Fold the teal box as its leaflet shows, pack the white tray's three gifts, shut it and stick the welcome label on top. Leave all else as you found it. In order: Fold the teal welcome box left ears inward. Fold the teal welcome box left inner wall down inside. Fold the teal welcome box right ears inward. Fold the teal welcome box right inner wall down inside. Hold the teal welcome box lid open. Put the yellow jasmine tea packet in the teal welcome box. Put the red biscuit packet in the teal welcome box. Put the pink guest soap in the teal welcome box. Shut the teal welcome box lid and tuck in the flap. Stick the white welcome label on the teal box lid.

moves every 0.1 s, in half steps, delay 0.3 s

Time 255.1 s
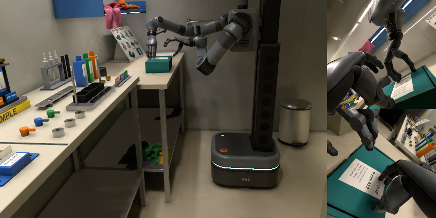C520 R481575743501600507483507402052t517512623i527581625m506581624r484581621e561546796 L510566732424565492564576511074t517500624i528409625m506409625r483409621e560581653

L496502499
L494504500
L494504500
Rm500508503
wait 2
L495504497500504494500
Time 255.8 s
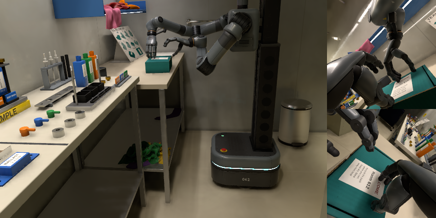C520 R481575743501600507483507402052t517512623i527581625m506581624r484581621e561546796 L510566732424565492564576511072t517498624i528409625m506409625r483409621e560581653

L494506495498510486500
Rm500508502 L494510494497516476500
L491514492496520468500
L489514491497524463500
L489516491497526463500e502498474
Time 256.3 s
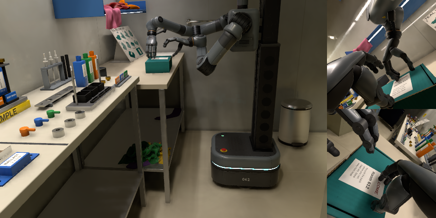C520 R481575743500600507483507402052t517512623i527581625m506581625r484581621e561546796 L510567732427568494568573508072t517498624i528409625m506409625r483409621e560582652

L491516490497524463500
Rm500509502 L489516491495524464500
L486518490497520470500
L484522488497514478500
